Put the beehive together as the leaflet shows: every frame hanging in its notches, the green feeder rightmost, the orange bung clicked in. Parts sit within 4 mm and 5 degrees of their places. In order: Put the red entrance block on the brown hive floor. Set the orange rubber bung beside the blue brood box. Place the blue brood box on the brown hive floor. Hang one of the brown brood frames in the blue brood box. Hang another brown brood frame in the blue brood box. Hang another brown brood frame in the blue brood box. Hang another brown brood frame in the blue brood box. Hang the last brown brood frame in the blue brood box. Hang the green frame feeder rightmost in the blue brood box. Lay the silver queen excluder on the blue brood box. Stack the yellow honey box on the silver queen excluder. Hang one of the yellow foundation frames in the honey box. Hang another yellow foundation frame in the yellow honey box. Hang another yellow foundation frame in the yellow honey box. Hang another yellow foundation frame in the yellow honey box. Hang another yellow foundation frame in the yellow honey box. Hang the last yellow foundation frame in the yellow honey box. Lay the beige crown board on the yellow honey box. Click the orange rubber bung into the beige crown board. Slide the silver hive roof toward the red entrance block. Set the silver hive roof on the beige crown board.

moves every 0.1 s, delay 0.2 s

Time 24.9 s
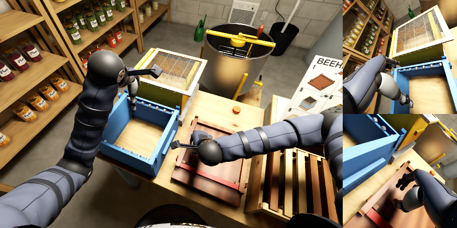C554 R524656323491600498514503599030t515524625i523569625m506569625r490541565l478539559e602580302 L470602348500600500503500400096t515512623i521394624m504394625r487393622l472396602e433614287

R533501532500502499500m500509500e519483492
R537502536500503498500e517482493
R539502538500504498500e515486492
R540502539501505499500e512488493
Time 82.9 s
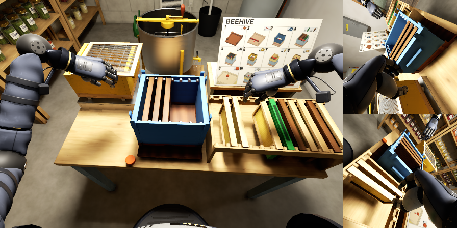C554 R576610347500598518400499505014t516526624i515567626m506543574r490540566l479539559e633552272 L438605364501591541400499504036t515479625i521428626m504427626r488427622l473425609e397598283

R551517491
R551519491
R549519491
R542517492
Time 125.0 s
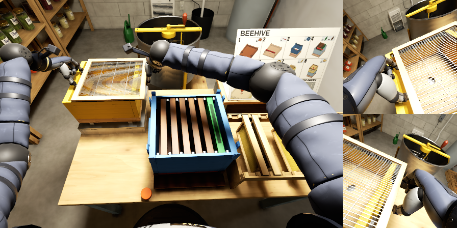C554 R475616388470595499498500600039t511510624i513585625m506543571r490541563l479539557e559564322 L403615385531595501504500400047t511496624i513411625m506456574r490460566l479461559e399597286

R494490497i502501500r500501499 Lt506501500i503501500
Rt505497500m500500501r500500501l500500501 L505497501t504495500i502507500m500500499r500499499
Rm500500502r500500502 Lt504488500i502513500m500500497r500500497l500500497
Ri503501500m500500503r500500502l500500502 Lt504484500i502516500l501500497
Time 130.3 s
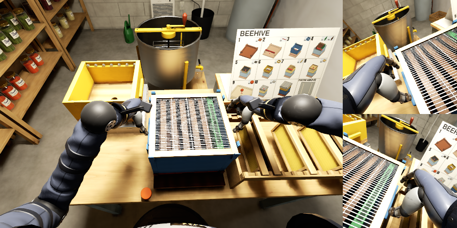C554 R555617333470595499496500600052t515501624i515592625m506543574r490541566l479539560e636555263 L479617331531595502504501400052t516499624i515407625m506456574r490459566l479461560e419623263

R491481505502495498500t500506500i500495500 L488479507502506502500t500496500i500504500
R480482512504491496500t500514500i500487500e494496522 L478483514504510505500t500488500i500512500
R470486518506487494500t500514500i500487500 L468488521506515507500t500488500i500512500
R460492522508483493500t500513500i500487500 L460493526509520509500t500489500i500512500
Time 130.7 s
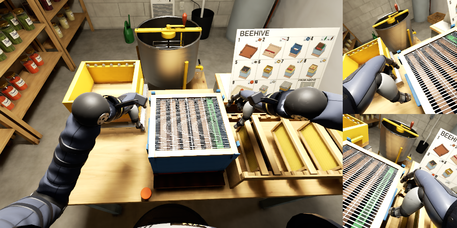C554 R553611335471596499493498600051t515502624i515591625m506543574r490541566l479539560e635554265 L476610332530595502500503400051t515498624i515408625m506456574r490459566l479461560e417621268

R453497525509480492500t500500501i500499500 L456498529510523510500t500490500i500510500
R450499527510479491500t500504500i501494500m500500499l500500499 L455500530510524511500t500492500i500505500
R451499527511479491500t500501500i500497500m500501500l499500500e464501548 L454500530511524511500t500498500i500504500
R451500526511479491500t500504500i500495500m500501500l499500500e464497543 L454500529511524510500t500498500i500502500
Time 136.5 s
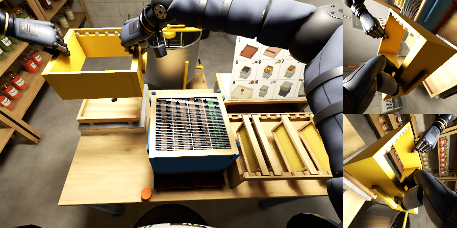C554 R474581377499587550400500497006t514532624i516561625m506545562r490542556l478542551e570535321 L409581375498586550400500496005t516466624i515438625m507455563r490457556l478458551e387578287

R544499473500500500500t509532485r500501500e545496482 L543498473
R544499472e545499479 L543498473
R544500472e544500476 L544499473
R544500473e543502473 L544499473
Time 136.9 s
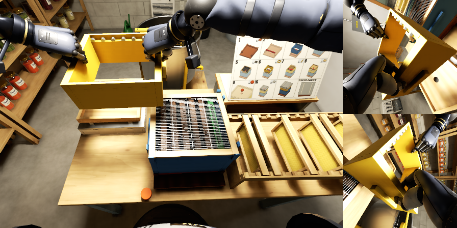C554 R492580366498586550400500496005t514532624i516561625m506545562r490542556l478542551e590533314 L427581364498586550400500496005t516466624i515438625m507455563r490457556l478458551e386585283

R544499473e542505470 L544499473
R543499473e540505467 L543498473
R543499473e538505464 L543499473
R543499473e536507461 L543499473
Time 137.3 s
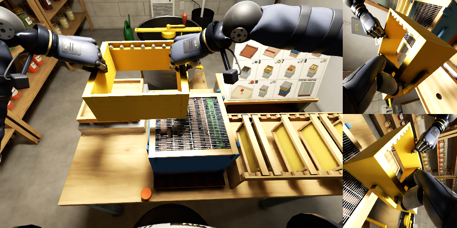C554 R511581355498586550400500496005t515532624i516561625m506545562r490543556l478542551e609535302 L446581353498586550400500496005t516466624i515438625m507455563r490457556l478458551e389589283

R543499473e535510457 L543499473499500500500
R543499473e530510455 L543499473
R542500475 L542499474
R537503477 L537501477
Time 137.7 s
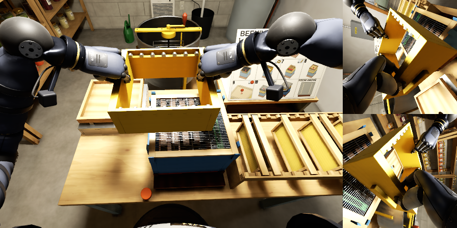C554 R530581343498586550400500496005t515532624i516561625m506545562r490543556l478542551e625538285 L465581341498587550400500496005t516466624i515438625m507455563r490457556l478458551e395592287

R530505481 L530503481
R520505487 L519505487
R510504493 L510504493
R503502497 L504502497
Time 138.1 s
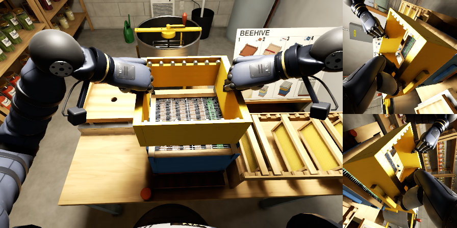C554 R546582334498586550400500496006t515532624i516560625m506545562r490543556l478542551e635543267 L481582332498587550400500496005t516467624i515438625m507455563r490457556l478458551e404593293

hold
hold
R500498499
hold
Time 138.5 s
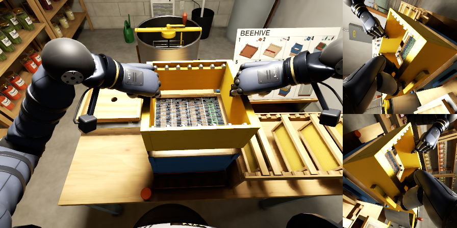C554 R549584332498587550400500496006t515532624i516560625m506545562r490543556l478542551e636544263 L484584330498587550400500496005t516467624i515439625m507455563r490457556l478458551e406594294

R500500499t509533485i506470485 L500500498
R500502498 L500502498
R500505498 L500505497
R500507498 L500507497
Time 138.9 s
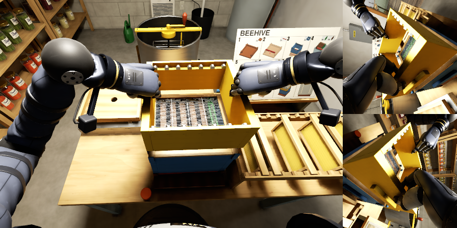C554 R549584332498587550400500496005t515532624i516560625m506545562r490543556l478542551e636544263 L484584330498587550400500496005t516467624i515439625m507455563r490457556l478458551e406595294

R500509498 L500509498
R500511498 L500511498
R500512498 L500512498
R500512499499501501500 L500512498
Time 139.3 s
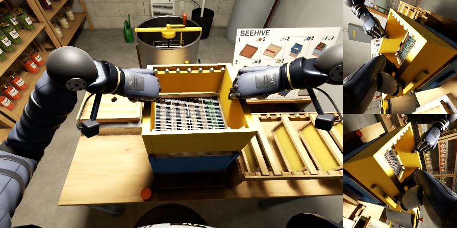C554 R549588332498587550400500496006t516532624i516560625m507545562r490543556l478542551e636545263 L484588330498587550400500496005t516467624i515438625m507455563r490457556l478458551e405597291

R500509499 L500509498t502468485
R500505499 L500505499
L500502499
R500502499500500500500
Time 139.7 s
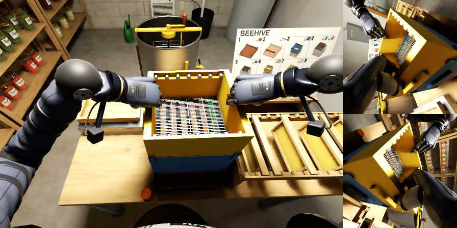C554 R549593332498587549400500496006t516532624i516560625m507545562r490543556l478542551e636547263 L484593329498587550400500496005t516467624i515439625m507455563r490457556l478458551e403600287

hold
hold
L500499500500500500500
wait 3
L500499500
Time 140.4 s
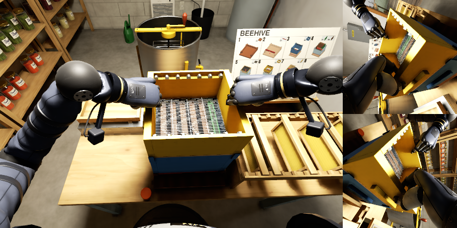C554 R549594332498587550400500496006t515532624i516560625m507545562r490543556l478542551e636547263 L484593329498587550400500496005t515467624i515438625m507455563r490457556l478458551e403600287

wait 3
L500502500t502477491i504524490
R501503499t506525490i504477490 L500503500t500493498i501507498
R501503499499500500500t502509498i501492498 Lt500501500i499499500
R500502499t500499500i499501500 L500502499499500501500t499502500i497498500
R500500498t499498500i495502500 L500498500t500503500i499497500
R501494500t500497500i498503500 L501492500t500505500i500497500m500500501r500500501
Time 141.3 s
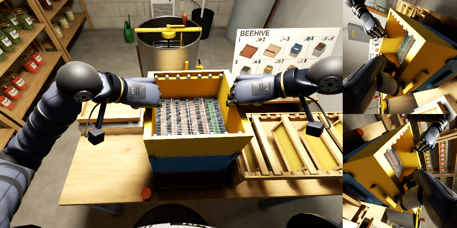C554 R549593332498587550400499496006t517532624i521561626m506545562r490543556l478542551e637547263 L485594330499586550400501496007t515468624i516437626m507455563r490457556l478458551e403600287

R500484500t501496500i499503500 L500482500t500511500i500491500m500500502r500502503l500500503
R500474500t500491500i499510499m500499505r500500503l500498504 L500474500t500509500i500493500m500501507r500502506l501502505
R500464499i499508499m500499504r500499504l500499503 L500469499t500505500r500500504l501502506
R500455500m500498508r500498507l501498506 L500468499m499500506r500500503l500501503
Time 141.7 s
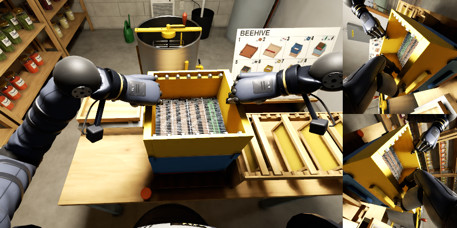C554 R549590332498587549400500496011t515528624i516565626m506545562r490543556l478542551e636546262 L485590329498587550400500496015t515474624i515432626m507455563r490458557l478458552e404598290

R500450500i500501500m500500506r500499504l501499502 L500473500m499500506r500500502l500500502
R500449500m500500506r500501503l500500502 L500482501m500500502l500500502
R499453500m500501504r500500502l500500502 L500491500m500500502r500500502
R499461500l500500503e497485506 Lm500500502r500500502
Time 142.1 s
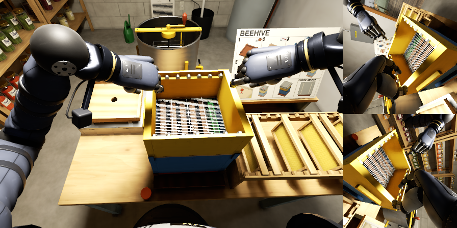C554 R549572332498587549400500496022t515521624i515572625m506543570r490541562l479540556e636543264 L484577329498587550400500496022t515479624i515427626m506456571r490459562l478460557e407590298

R500472500t500501500l500500502 Lm500500502r500500502l500501501
R500482500r500499502l500500502
R500492500 Lr500501501
Lr500501501
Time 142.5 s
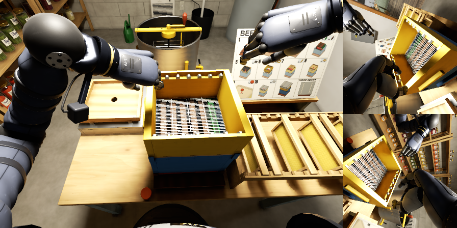C554 R550555332498587549400500496022t515521624i515572625m507544574r490541564l478540558e634537267 L485575329498587550400500496022t515479624i515427626m506456574r490459565l478460559e408588300

R500500500l501499500
hold
L499500500
hold
hold
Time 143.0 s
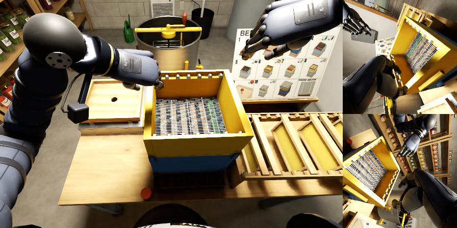C554 R549552332498587549400500496022t515522624i515572625m507544574r490540566l479539559e634536268 L485575329498587550400500496022t515479624i515427626m506456574r490460566l478461559e408588300

R499500500 L499500500
hold
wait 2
B500500502
B500500509
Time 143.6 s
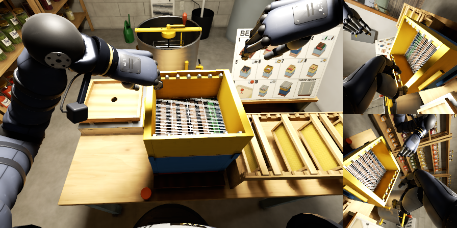C554 R549552332498587549400500496022t515522624i515572625m507544574r490540566l479539559e634536268 L484575329498587550400500496022t515479624i515427626m506456574r490460566l478461559e407588299

B500500518
B500500528
R498500501 L498500500 B500500537
B500500546
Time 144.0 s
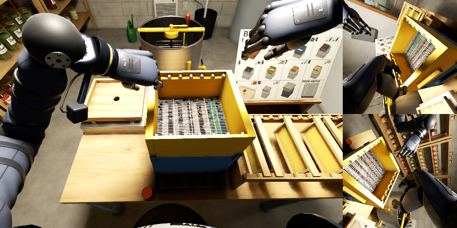C554 R549553332498587549400500496022t515522624i515572625m507544574r490540566l479539559e633536268 L484575329498587550400500496022t515479624i515427626m506456574r490460566l478461559e407588300

B500500553
B500500560
B500500566
L499500500 B500500571
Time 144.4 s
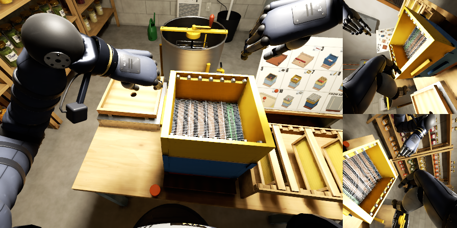C554 R549553332498587549400500496022t515522624i515572625m507544574r490540566l479539559e634536268 L484575329498587550400500496022t515479624i515427626m506456574r490460566l478461559e407588299

B500500574
R499499500 B500500578
B500500580
B500500581
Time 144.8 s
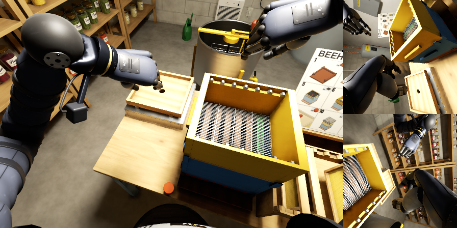C554 R549553332498587549400500496022t515522624i515572625m507544574r490540566l479539559e634536268 L484575329498587550400500496022t515479624i515427626m506456574r490460566l478461559e407588299

R499500499 B500500580
B500500579
B500500576
B500500572
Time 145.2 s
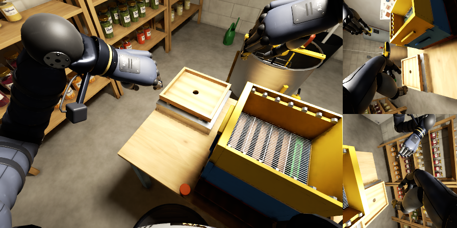C554 R549552332498587549400500496022t515522624i515572625m507544574r490540566l479539559e634536268 L484575329498587550400500496022t515479624i515427626m506456574r490460566l478461559e407588299

B500500567
B500500562
B500500555
B500500547
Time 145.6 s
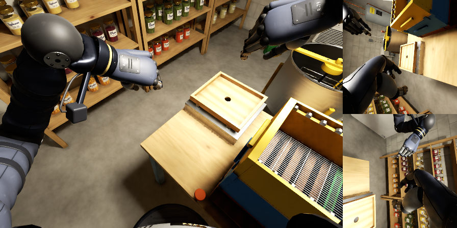C554 R549553332498587549400500496022t515522624i515572625m507544574r490540566l479539559e634536268 L484575329498587550400500496022t515479624i515427626m506456574r490460566l478461559e407588299

R501500500 B500500539
B500500530
R502500499 B500500521
B500500511
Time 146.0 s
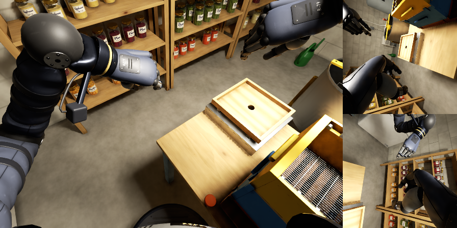C554 R549553332498587549400500496022t515522624i515572625m507544574r490540566l479539559e634536268 L484575329498587550400500496022t515479624i515427626m506456574r490460566l478461559e407588299

L502500500 B497500503
B487500500
B473500499
R500498495501500500500 L500497495500500500500 B459500499
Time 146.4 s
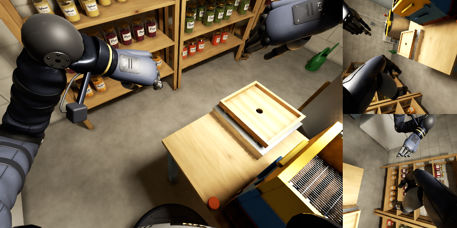C554 R549553332498587549400500496022t515522624i515572625m507544574r490540566l479539559e634536267 L484575329498587550400500496022t515479624i515427626m506456574r490460566l478461559e407588299

B449500499
B443500500
B442500500
L500501501 B446500500
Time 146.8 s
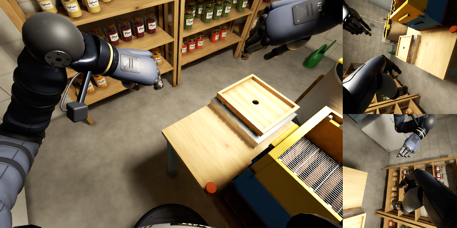C554 R549553332498587549400500496022t515522624i515572625m507544574r490540566l479539559e634536267 L484575329498587549400500496022t515479624i515427626m506456574r490460566l478461559e407588299

B453500500
B463500500
B477500499
R500501503
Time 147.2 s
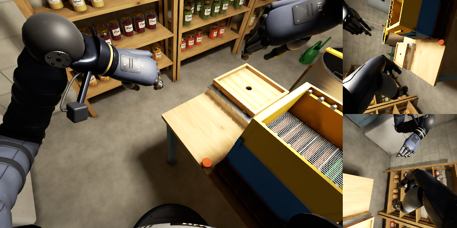C554 R549552332498587550400500496022t515522624i515572625m507544574r490540566l479539559e634536268 L484575330498587550400500496022t515479624i515427626m506456574r490460566l478461559e407588300

B500500494
B501500485
B500500475
B500500466
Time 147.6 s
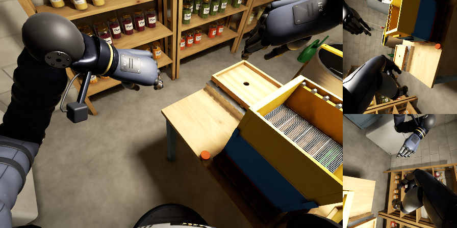C554 R549552332498587550400500496022t515522624i515572625m507544574r490540566l479539559e634536268 L484575329498587550400500496022t515479624i515427626m506456574r490460566l478461559e407588300

R502499496 B500500457
L501500500 B500500449
L501501502 B500500442
B500500436
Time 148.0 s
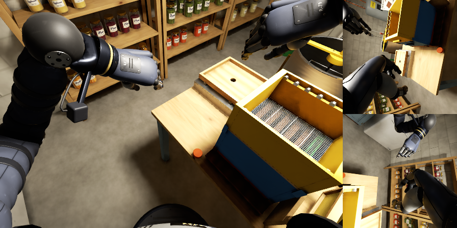C554 R549552332498587550400500496022t515522624i515572625m507544574r490540566l479539559e634536268 L484575330498587549400500496022t515479624i515427626m506456574r490460566l478461559e407588300

R501499499 B500500431
B500500426
B500500423
B500500420
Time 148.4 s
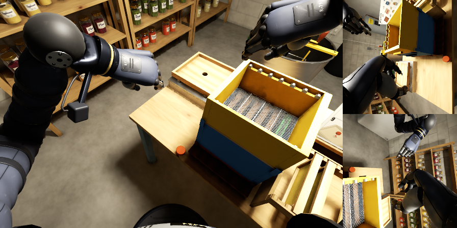C554 R549553332498587549400500496022t515522624i515572625m507544574r490540566l479539559e634536267 L485575329498587549400500496022t515479624i515427626m506456574r490460566l478461559e408588300

R500500500 L500500500 B500500419
B500500419
B500500421
B500500423
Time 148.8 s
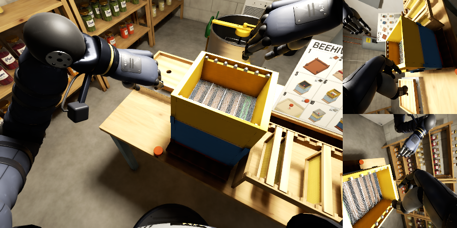C554 R550553332498587549400500496022t515522624i515572625m507544574r490540566l479539559e634536267 L485575329498587549400500496022t515479624i515427626m506456574r490460566l478461559e408588300

B500500426
B500500430
B500500435
B500500442
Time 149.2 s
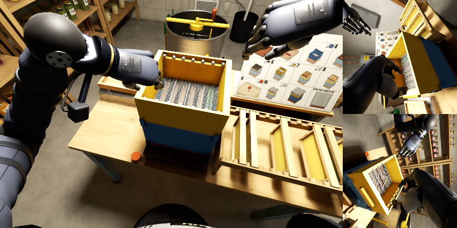C554 R550553332498587549400500496022t515522624i515572625m507544574r490540566l479539559e634536267 L485575329498587549400500496022t515479624i515427626m506456574r490460566l478461559e408588300

B500500449
B500500457
B500500465
R498500500 L499500500 B500500475
